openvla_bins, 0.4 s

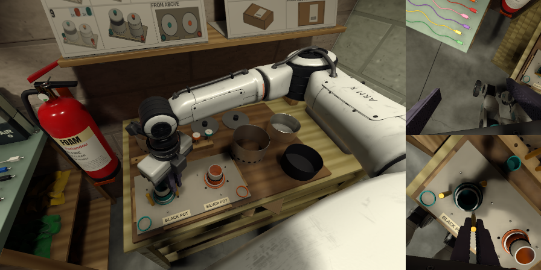R -81 146 495, 0 68 73, 59 -59 55, 10. L -446 103 130, 0 68 73, 63 -57 53, 128. Base. Head -26 47. Camera 1323, 0 -68 -73

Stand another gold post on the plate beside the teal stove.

128 135 135 129 127 127 0 128 128 128 128 128 128 255 128 128 128 128 128
